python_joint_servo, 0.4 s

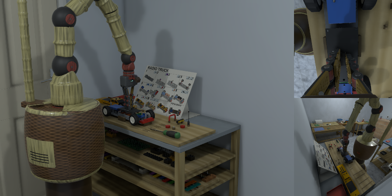R joints 20 3 41 113 0 24 -91, 407 -135 99, 0 0 -100, 95 -32 0, 11. Torso joints 250. Camera -1469 -1260 697, 85 46 -25, 47 -88 -1
arm.servo_j([0.348, 0.046, 0.707, 1.976, 0.002, 0.412, -1.594])
arm.gripper.move(0.011)
torso.move(0.250)

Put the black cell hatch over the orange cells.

arm.servo_j([0.345, 0.065, 0.720, 1.967, 0.001, 0.390, -1.589])
arm.gripper.move(0.000)
